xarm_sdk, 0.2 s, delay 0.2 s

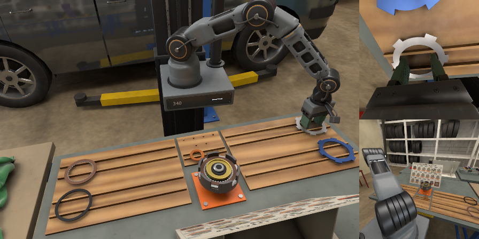R 335 470 24, 0 -1 -100, 17 -99 1, 49. Base. Camera 1009 -102 673, -77 5 -64, 11 99 -5
arm.set_servo_cartesian([335.0, 469.5, 23.8, 179.7, -0.1, 9.6])
arm.set_gripper_position(443)
base.move(0.0, 0.0, 0.0)

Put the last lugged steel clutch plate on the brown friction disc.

arm.set_servo_cartesian([336.0, 469.3, 21.5, 180.0, -0.1, 9.6])
arm.set_gripper_position(533)
